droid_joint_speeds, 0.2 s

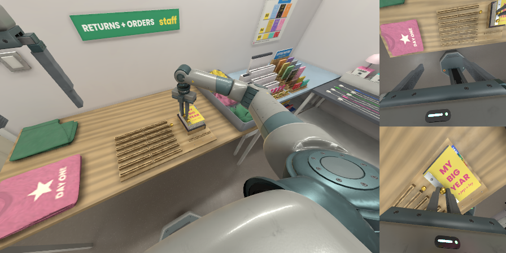R joints 68 41 -66 91 -106 99 100, 653 -277 920, -1 1 -100, -81 -59 0, 20. L joints 122 37 -85 112 -56 102 -100, 461 155 1279, 0 0 -100, 0 -100 0, 128. Torso joints 740. Base. Camera 126 -36 1463, 59 -31 -75, -46 -89 0

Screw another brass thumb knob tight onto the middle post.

[-0.09, -0.04, 0.15, -0.01, -0.08, 0.11, 1.72, 0.88, 0.00, 0.00, 0.00, 0.00, 0.00, 0.00, 0.00, 0.00, 0.000, 0.000, 0.000, 0.00]
